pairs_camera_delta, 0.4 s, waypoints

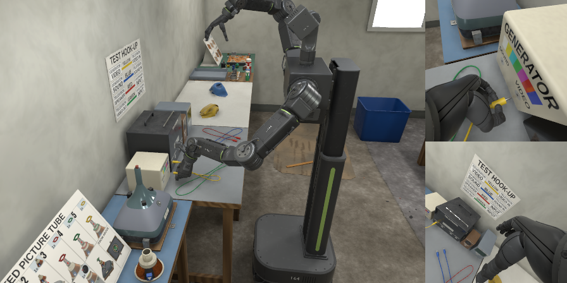R 21 -504 1579, 1 88 48, -99 -6 13, 81, tips 13 -10 103, 18 89 104, 3 90 105, -11 90 102, -24 88 86. L -172 157 1544, -45 34 83, 11 -90 43, 2, tips 15 -28 90, 16 -48 92, 5 -38 53, -8 -35 47, -18 -35 43. Base. Camera 911, -1 -88 -48

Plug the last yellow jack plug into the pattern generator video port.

L: position x=-8 y=-1 z=+1 rotation rx=-0.5 ry=-0.5 rz=-0.1 grip=-2 thumb thumb_x=+0 thumb_y=-5 thumb_z=-3 index index_x=+1 index_y=+6 index_z=-3 middle middle_x=+0 middle_y=+0 middle_z=+0 ring ring_x=+0 ring_y=+0 ring_z=+0 little little_x=+0 little_y=+0 little_z=+0 | base forward=+0 left=+0 turn_left=+0.0
